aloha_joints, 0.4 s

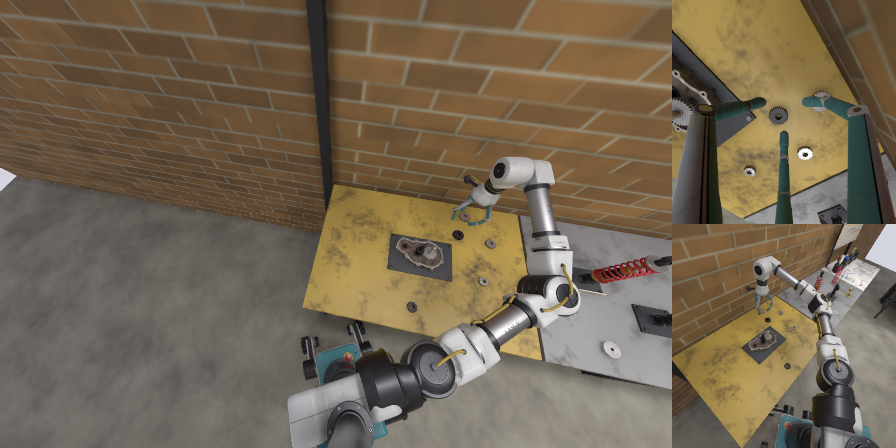R joints 91 84 -65 69 -96 104 -101, 489 -649 100, 0 1 -100, -9 -100 -1, 63, tips 0 -38 200, 33 19 200, -33 19 200. Torso joints 207. Base. Camera 203 -28 926, 43 -11 -90, -27 -96 -1
[1.582, 1.471, -1.126, 1.206, -1.680, 1.816, -1.758, 0.36, 0.000, -0.038, 0.200, 0.033, 0.019, 0.200, -0.033, 0.019, 0.200, 0.207, 0.000, 0.000, 0.000]

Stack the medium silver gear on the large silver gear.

[1.599, 1.345, -1.177, 0.840, -1.767, 1.716, -2.143, 0.36, 0.000, -0.038, 0.200, 0.033, 0.019, 0.200, -0.033, 0.019, 0.200, 0.207, 0.000, 0.000, 0.000]
